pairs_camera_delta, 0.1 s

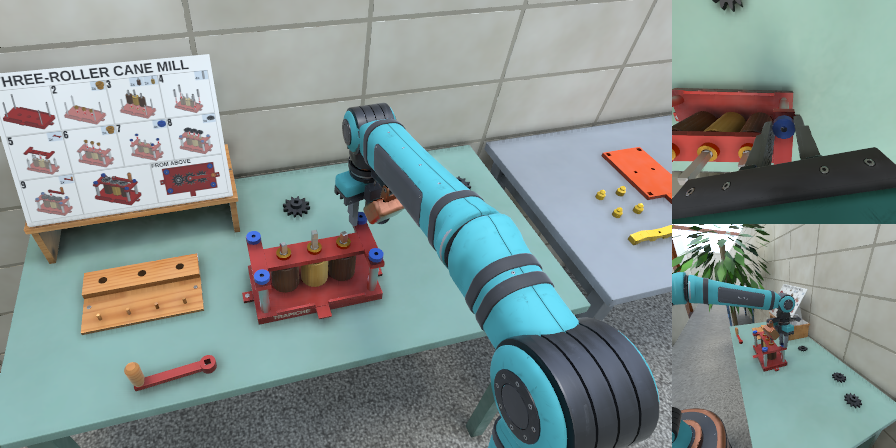R 53 -17 1034, -3 70 72, 87 -34 37, 28. Camera 869, 4 -69 -72

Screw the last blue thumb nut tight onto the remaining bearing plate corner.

position x=+0 y=+0 z=+0 rotation rx=-0.1 ry=+0.7 rz=+0.7 grip=-10
